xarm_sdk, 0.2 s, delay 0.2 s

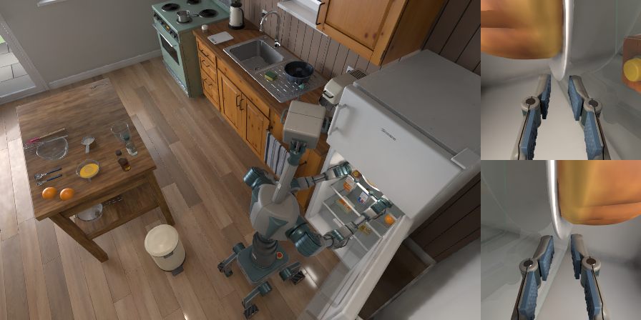R 831 -227 809, 96 10 -26, 23 20 95, 23. L 829 47 810, 96 -10 -26, -23 21 -95, 23. Base. Camera -489 -515 2358, 33 53 -78, 85 -53 -1
right.set_servo_cartesian([831.0, -227.0, 808.9, 105.1, 9.5, 98.8])
right.set_gripper_position(202)
left.set_servo_cartesian([829.2, 46.9, 809.5, -105.1, 10.5, -98.9])
left.set_gripper_position(203)
base.move(0.0, 0.0, 0.0)

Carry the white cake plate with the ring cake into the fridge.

right.set_servo_cartesian([795.3, -228.0, 817.3, 105.3, 9.8, 95.0])
right.set_gripper_position(206)
left.set_servo_cartesian([793.3, 58.1, 819.1, -105.2, 10.5, -95.4])
left.set_gripper_position(213)
base.move(0.1, 0.0, 0.0)
